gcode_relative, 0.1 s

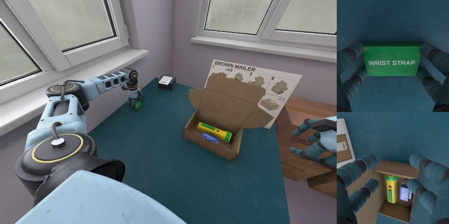R 469 -183 240, 34 2 -94, -94 -6 -34, 39, tips 19 -27 131, 19 28 131, -19 27 131, -19 -28 131. L 467 546 17, 0 0 -100, 99 17 0, 63, tips 19 38 131, 19 -41 131, -19 -41 131, -19 39 131. Base. Head 35 46. Camera 119 47 536, 57 40 -72, 57 -82 0

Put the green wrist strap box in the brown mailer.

T1 G91 G1 X0.0 Y0.0 Z0.0 A0.0 B0.0 C0.0 S39.1
T2 G91 G1 X0.2 Y-2.9 Z14.4 A0.0 B0.1 C-0.5 S48.5
